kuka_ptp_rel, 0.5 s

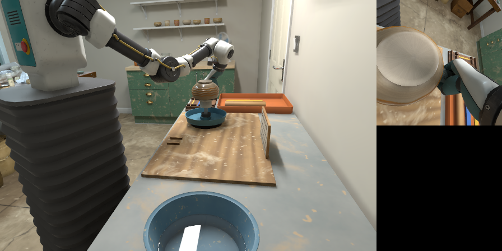R joints 48 13 61 32 -107 -89, 565 -297 117, 4 -26 -97, 2 97 -26, 0, tips 15 47 121, 23 58 125, 4 57 125, -12 53 121, -27 55 109. Torso joints 449. Base. Camera -406 -890 412, 73 58 -36, 60 -80 -5

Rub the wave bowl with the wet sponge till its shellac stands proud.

PTP_REL {A1 -2.02, A2 2.22, A3 5.31, A4 1.50, A5 2.74, A6 3.80}
